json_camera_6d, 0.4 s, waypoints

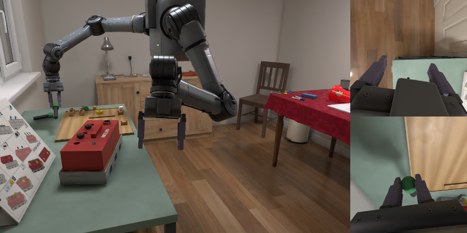R -640 -61 1420, 8 100 6, 94 -9 34, 30. L -37 74 694, -3 99 -15, -99 -5 -14, 94. Base. Camera 511, 1 -95 -31
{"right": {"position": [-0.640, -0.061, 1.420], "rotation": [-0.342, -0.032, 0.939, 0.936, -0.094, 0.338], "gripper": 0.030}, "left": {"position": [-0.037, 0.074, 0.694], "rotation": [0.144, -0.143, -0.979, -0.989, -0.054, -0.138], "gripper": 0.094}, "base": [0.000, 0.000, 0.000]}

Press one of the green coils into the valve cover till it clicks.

{"right": {"position": [-0.586, -0.062, 1.334], "rotation": [-0.681, -0.185, 0.709, 0.732, -0.200, 0.651], "gripper": 0.000}, "left": {"position": [-0.038, 0.075, 0.694], "rotation": [0.145, -0.143, -0.979, -0.989, -0.055, -0.138], "gripper": 0.094}, "base": [0.000, 0.000, 0.000]}
